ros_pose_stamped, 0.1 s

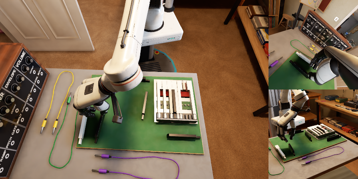R 645 -379 957, -2 2 -100, -23 -97 -1, 19, tips 21 47 177, 33 86 178, 9 87 178, -14 57 94, -30 55 84. Camera 894 -259 1545, -47 7 -88, 20 98 -3
pose: {position: {x: 0.6450, y: -0.3789, z: 0.9571}, orientation: {x: -0.993, y: 0.115, z: 0.009, w: 0.008}}
gripper: {position: 0.0188}
thumb: {thumb_x: 0.0209, thumb_y: 0.0466, thumb_z: 0.1765}
index: {index_x: 0.0334, index_y: 0.0863, index_z: 0.1781}
middle: {middle_x: 0.0091, middle_y: 0.0871, middle_z: 0.1781}
ring: {ring_x: -0.0138, ring_y: 0.0570, ring_z: 0.0935}
little: {little_x: -0.0300, little_y: 0.0552, little_z: 0.0843}

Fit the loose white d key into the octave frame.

pose: {position: {x: 0.6438, y: -0.4295, z: 0.9500}, orientation: {x: -0.994, y: 0.111, z: 0.007, w: -0.009}}
gripper: {position: 0.0189}
thumb: {thumb_x: 0.0210, thumb_y: 0.0475, thumb_z: 0.1765}
index: {index_x: 0.0333, index_y: 0.0863, index_z: 0.1785}
middle: {middle_x: 0.0088, middle_y: 0.0878, middle_z: 0.1782}
ring: {ring_x: -0.0138, ring_y: 0.0570, ring_z: 0.0934}
little: {little_x: -0.0296, little_y: 0.0551, little_z: 0.0843}
